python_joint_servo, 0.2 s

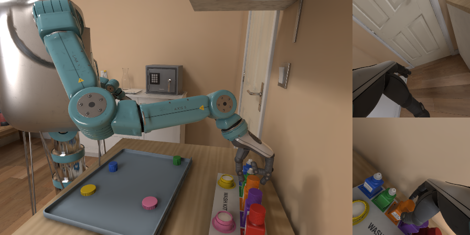R joints 16 44 2 82 25 -65 29, 487 -548 114, -1 -1 -100, 84 -55 0, 23, tips 15 20 124, 15 73 125, 7 43 73. L joints -25 52 -4 117 21 -44 35, 335 369 43, 0 0 -100, -100 0 0, 96, tips 15 12 123, 21 -106 124, 4 -106 125. Torso joints 382. Base. Camera 111 -915 419, 37 89 -28, 93 -38 2
right.servo_j([0.273, 0.760, 0.039, 1.439, 0.429, -1.128, 0.508])
right.gripper.move(0.023)
right.move_thumb(0.015, 0.020, 0.124)
right.move_index(0.015, 0.073, 0.125)
right.move_middle(0.007, 0.043, 0.073)
left.servo_j([-0.429, 0.900, -0.077, 2.044, 0.366, -0.773, 0.609])
left.gripper.move(0.096)
left.move_thumb(0.015, 0.012, 0.123)
left.move_index(0.021, -0.106, 0.124)
left.move_middle(0.004, -0.106, 0.125)
torso.move(0.382)
base.move(0.000, 0.000, 0.000)

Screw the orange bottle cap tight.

right.servo_j([0.273, 0.873, 0.002, 1.319, 0.872, -0.963, -0.040])
right.gripper.move(0.024)
right.move_index(0.015, 0.074, 0.125)
right.move_middle(0.007, 0.043, 0.074)
left.servo_j([-0.428, 0.900, -0.077, 2.044, 0.366, -0.774, 0.609])
